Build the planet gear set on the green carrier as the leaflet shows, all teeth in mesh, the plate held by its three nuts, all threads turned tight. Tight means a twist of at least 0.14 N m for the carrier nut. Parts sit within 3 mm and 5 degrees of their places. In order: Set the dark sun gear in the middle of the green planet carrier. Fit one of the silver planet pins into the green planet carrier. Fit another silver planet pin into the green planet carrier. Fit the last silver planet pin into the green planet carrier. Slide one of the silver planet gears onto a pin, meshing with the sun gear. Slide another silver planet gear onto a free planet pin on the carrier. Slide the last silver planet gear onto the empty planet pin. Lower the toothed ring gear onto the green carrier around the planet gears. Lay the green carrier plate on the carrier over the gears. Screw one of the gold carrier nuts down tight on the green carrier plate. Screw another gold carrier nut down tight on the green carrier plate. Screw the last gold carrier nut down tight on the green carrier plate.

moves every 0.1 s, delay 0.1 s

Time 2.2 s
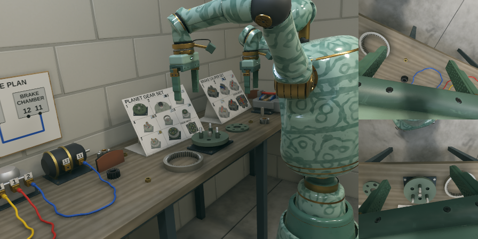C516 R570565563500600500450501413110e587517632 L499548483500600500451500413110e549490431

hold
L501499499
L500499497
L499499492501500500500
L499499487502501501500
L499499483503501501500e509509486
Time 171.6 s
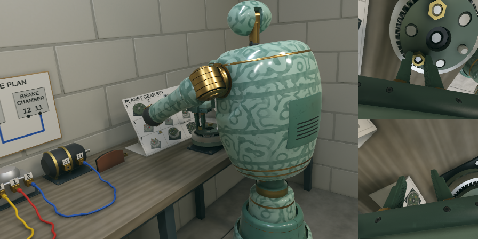C516 R541604649500600500549500413045e613555646 L514614596500600500574500433021e465580548

L499500499500548502500
L498500499500530501500
hold
hold
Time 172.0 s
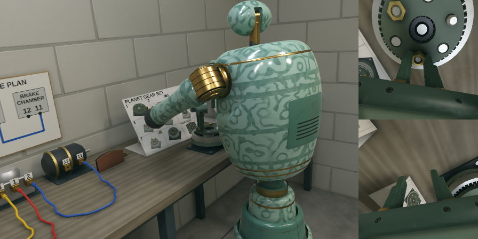C516 R541604649500600500549500413045e613555646 L514614596499600500520500402021e466582548

L498500500500500501500
L498500500500500501512
hold
L499500499
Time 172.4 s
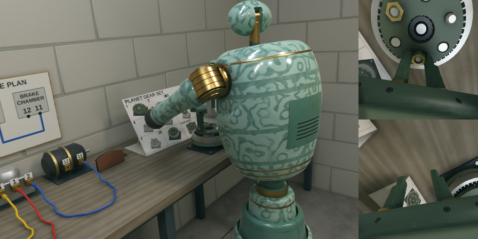C516 R541604649500600500549500413045e613555646 L514614596499600500519500402034e466582548

hold
L501499499500496500500
L500500500500478500500
L500500500501458500500e494489501
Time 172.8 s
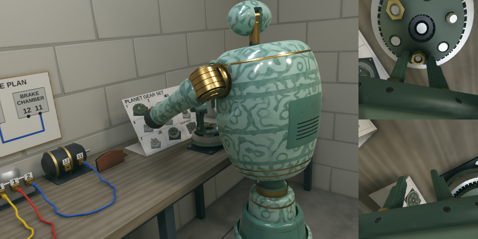C516 R541604649500600500549500413045e613555646 L514614596499600500525500403033e466582548

L501499500501448499500
L501499499500446499500
L500500499500447499500e493486502
L500500500500447499500
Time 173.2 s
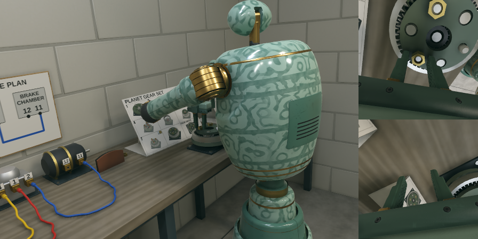C516 R541604649500600500549500413045e613555646 L514614596499600500585501448033e463575548

L501500499500446499500
L500499500500446500500
L500499500500447500500e496487502
L500499499500447499500
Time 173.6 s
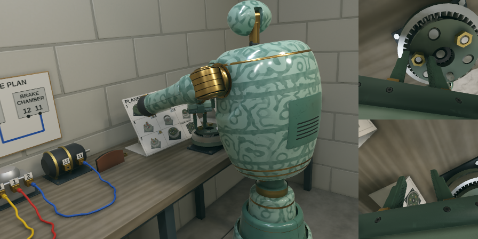C516 R541604649500600500549500413045e613555646 L514614596499600500597501525033e460568550

L501499499500446499500
L501499499500446500500
L500500500500447500500e497487502
L500500500500447499500
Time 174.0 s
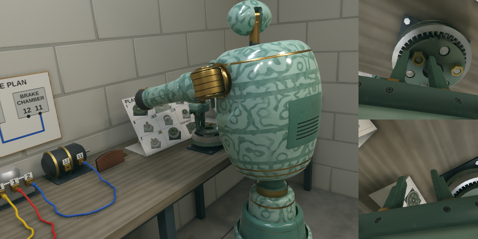C516 R541604649500600500549500413045e613555646 L514614596499600500549501587033e458562551

L500500499500446499500
L500499499500447500500
L501499500500447500500e499487503
L501499500500446499500
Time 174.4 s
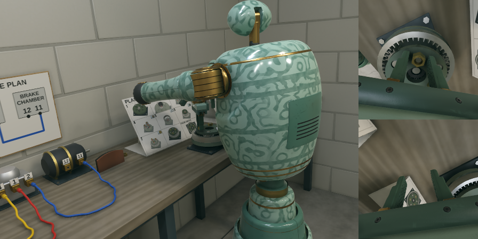C516 R541604649500600500549500413045e613555646 L514614596499600500471500596033e457556551

L500500499500447499500
L500499499500447500500
L501499499500447500500
L501499500500446499500e501489502
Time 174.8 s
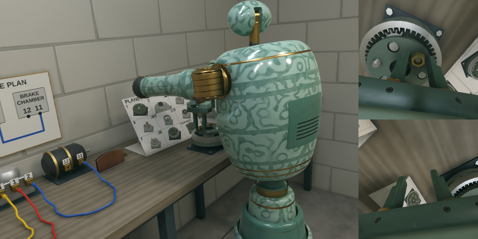C516 R541604649500600500549500413045e613555646 L514614596499600500411499545033e457550553

L501500500500447499500
L500500499500447499500
L500499499500446500500
L500499499500450500500
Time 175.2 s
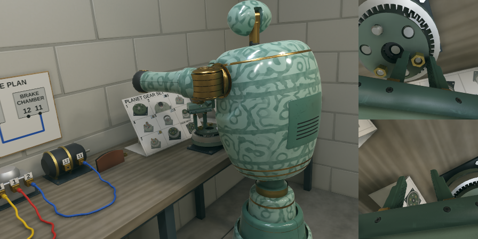C516 R541604649500600500549500413045e613555646 L514614596499600500406499467033e458544553

L500500500500469500500
L500500500500489500500
hold
hold
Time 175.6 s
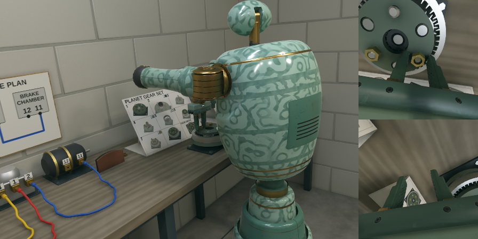C516 R541604649500600500549500413045e613555646 L514614596499600500425499434033e459540554

L501499499500501500466
hold
hold
hold
L500499499500503500500
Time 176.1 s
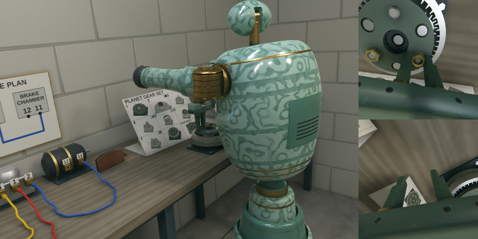C516 R541604649500600500549500413045e613555646 L514614596499600500424499435021e459540554

L500499499500521500500
L500499500500541500500e497515497
L500499500500551500500
L500499500500552500500
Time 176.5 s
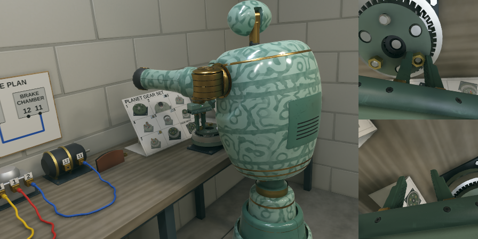C516 R541604649500600500549500413045e613555646 L514614596499600500408499461022e458543554

L500499500500552500500
L500499500500552500500
L500499500500553501500
L501499500501552501500e500515497
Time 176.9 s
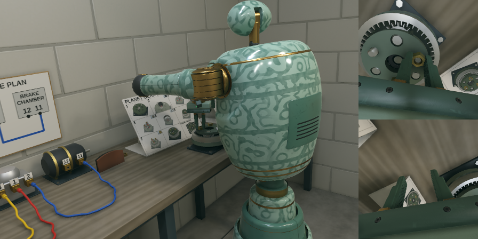C516 R541604649500600500549500413045e613555646 L514614596499600500407500538022e457549553

L501499500500552501500
L501499500500552501500
L501499500500552500500
L501499500500552500500e501516497
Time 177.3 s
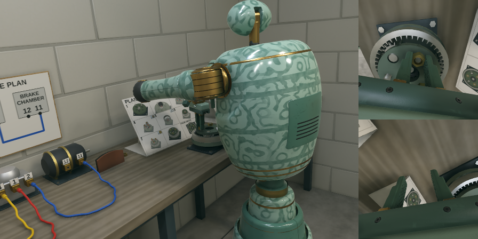C516 R541604649500600500549500413045e613555646 L513614596499600500460500592022e457555552

L501499499501552500500
L501499499500552500500
L501499499500552501500
L501499499500553501500e503516498
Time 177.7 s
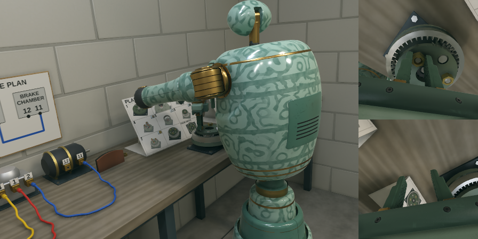C516 R541604649500600500549500413045e613555646 L513614596499600499536501593022e458561551

L501499499500553501500
L501499499500552500500
L500499499500552500500
L500499499500552501500e505515497
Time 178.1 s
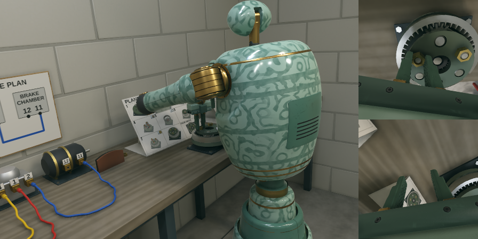C516 R541604649500600500549500413045e613555646 L514614597499600500592501540022e459567550

L500499499500552501500
L500499499500552501500
L499499499500552501500e506515498
L499499499500552501500
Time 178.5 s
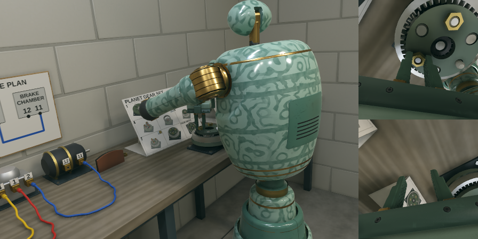C516 R541604649500600500549500413045e613555646 L514614597499600500593501464022e462573549

L499499499500552501500
L499499499500552501500e508515497
L498498499500552501500
L498498499500549501500
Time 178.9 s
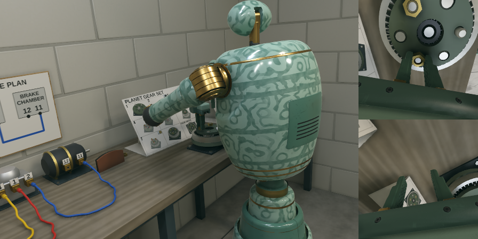C516 R541604649500600500549500413045e613555646 L514615596499600499541500409022e465580548

L498498499501531501500
hold
L498498500500501501500
hold
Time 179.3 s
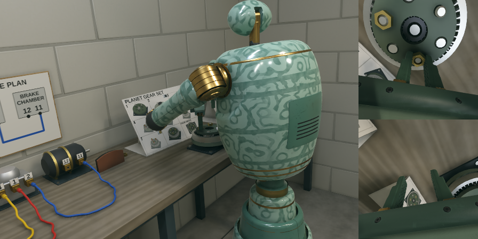C516 R541604649500600500549500413045e613555646 L514615596499600500495500400022e467584547

hold
L498498500500499501512
hold
L499499499
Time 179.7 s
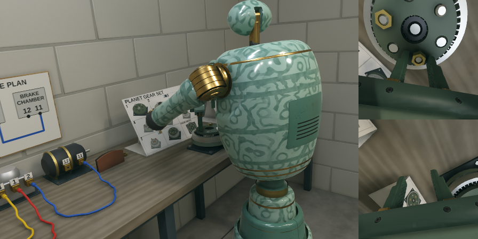C516 R541604649500600500549500413045e613555646 L514614596499600500495500400033e467584547

hold
L501500499500496500500
L501500499501478500500e497497500
L500499500501458499500
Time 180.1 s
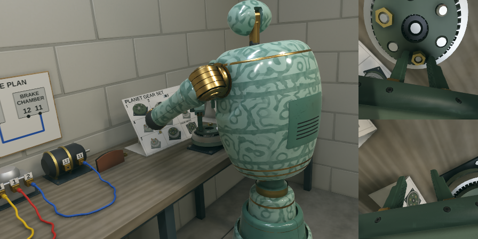C516 R541604649500600500549500413045e613555646 L514614596499600500501500400034e467583547

L500499500500448499500
L500499500500446499500e492485503
L501500499500447499500
L501500499500447499500
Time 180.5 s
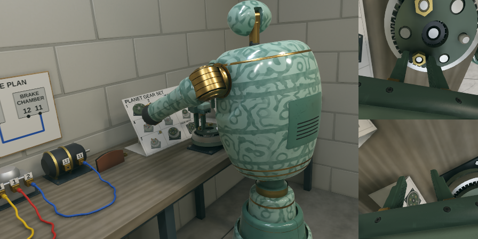C516 R541604649500600500549500413045e613555646 L514614596499600500570500429034e464578548

L500499499500446500500
L500499499500447500500e495486502
L501500500500447499500
L501500500501446499500
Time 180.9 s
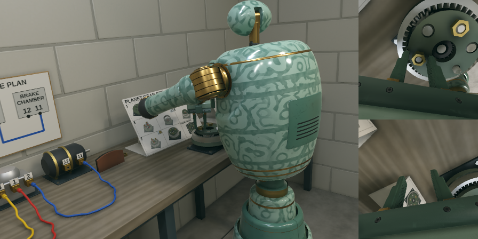C516 R541604649500600500549500413045e613555646 L514614596499600500600501501034e461571549

L500499499500447500500
L500499499500447499500
L500499500500447499500e497488502
L501499500500446500500
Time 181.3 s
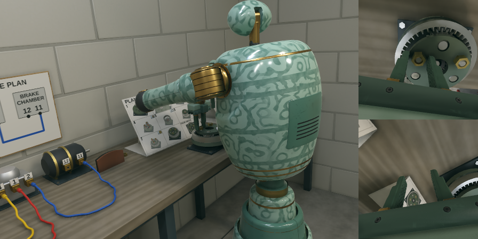C516 R541604649500600500549500413045e613555646 L514614596499600500569500573034e459564550

L501500499500446500500
L501500499500447499500
L500499499500447499500e498489501
L500499500500446499500
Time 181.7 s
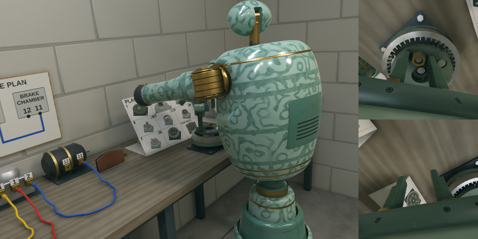C516 R541604649500600500549500413045e613555646 L514614596499600500505500600034e458558551

L500500500500447499500
L500500499500446500500
L500499499500446500500
L501499500500447499500
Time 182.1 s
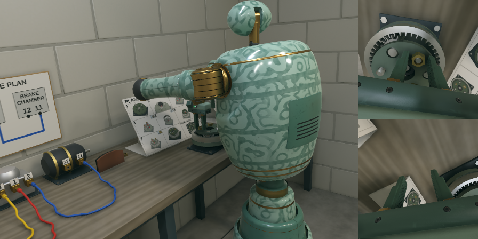C516 R541604649500600500549500413045e613555646 L514614596499600500424499565034e457552552

L501499500500447499500e501489502
L500499499500447500500
L500500499500447500500
L501500500500450499500
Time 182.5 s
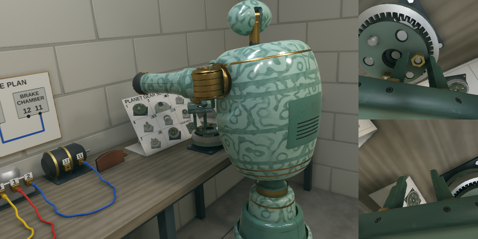C516 R541604649500600500549500413045e613555646 L514614596499600500400499491034e458546553

L500499500500468499500
hold
L500499499500498500500
hold
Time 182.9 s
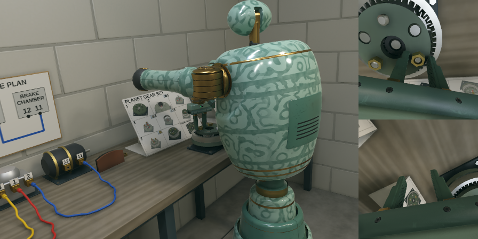C516 R541604649500600500549500413045e613555646 L514614596499600500411499454034e458542554

hold
L501500500500501500466
hold
hold
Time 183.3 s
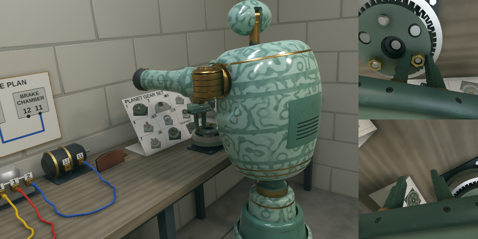C516 R541604649500600500549500413045e613555646 L514614596499600500411499454021e458542554

hold
L500499499500504500500
L500499499500522500500
L500499500500542500500
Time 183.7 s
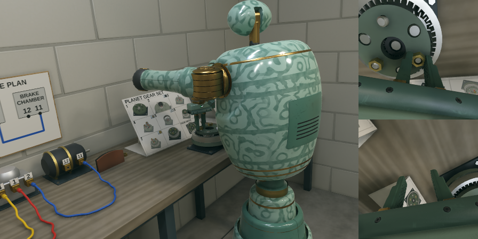C516 R541604649500600500549500413045e613555646 L514614596499600500408499460021e458542554

L500499500500552501500e498517497
L500499500501554501500
L500499500500554500500
L501499500500554501500
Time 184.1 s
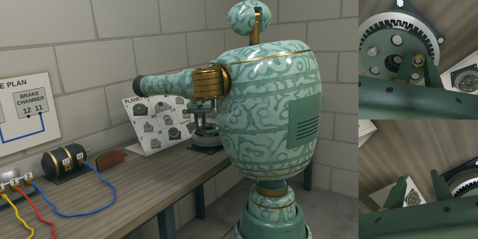C516 R541604649500600500549500413045e613555646 L514614596499600500406499535021e457549553

L501499500501554501500
L501499500500553500500
L501499500500554501500e501516498
L501499500501554501500
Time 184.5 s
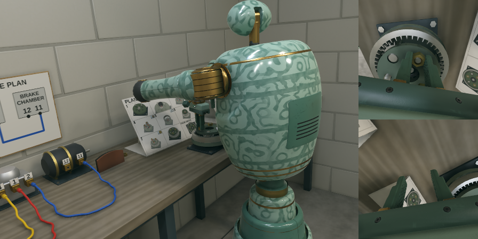C516 R541604649500600500549500413045e613555646 L513615596499600500460500592021e457554552

L501499499500554500500
L501499499500554500500
L501499499500554500500e502516497
L501499499500554501500
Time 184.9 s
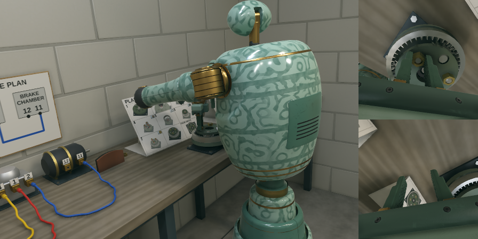C516 R541604649500600500549500413045e613555646 L514615596499600500538501592021e458560551

L501499499500554501500
L501499499500554501500
L500499499500554500500e504516497
L500499499500554500500
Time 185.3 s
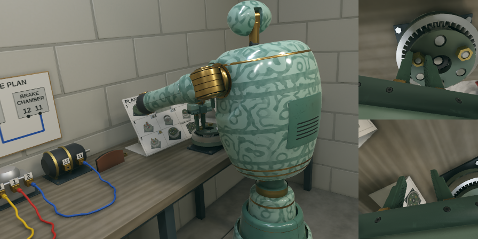C516 R541604649500600500549500413045e613555646 L514615597499600500593501536021e459566550

L500499499500554501500
L500499499500554501500e506515497
L499499499500554501500
L499499499500553501500
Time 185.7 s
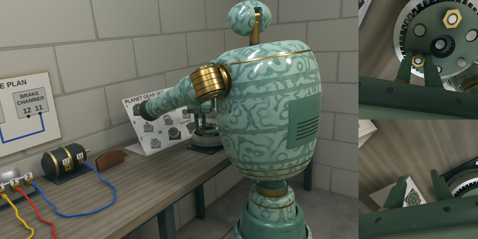C516 R541604649500600500549500413045e613555646 L514615596499600500590501457021e462573549

L499499499500553501500e507516498
L499498499500554501500
L499499499500554501500
L498499499501550501500e509514497
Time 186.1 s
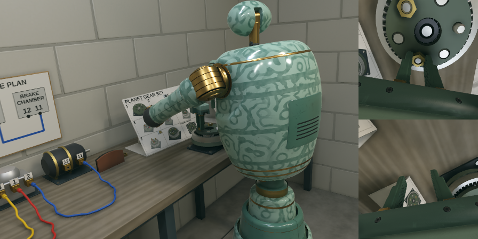C516 R541604649500600500549500413045e613555646 L514615596499600499531500405021e465580548

L498498499501531501500
hold
hold
L498498500500500501500
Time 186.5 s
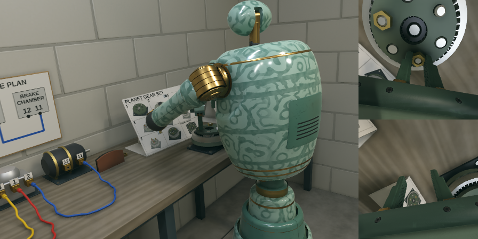C516 R541604649500600500549500413045e613555646 L514615596500600500494500400021e467584547

hold
hold
L498498500500499501512
hold
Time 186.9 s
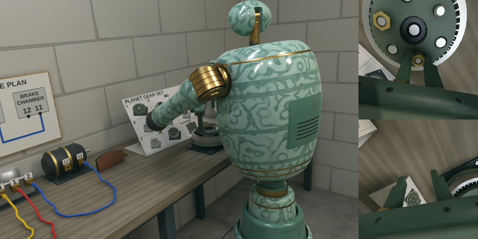C516 R541604649500600500549500413045e613555646 L514615596500600500493500400021e467584547

L499499499
hold
L501500499500496500500
L501500499500477500500
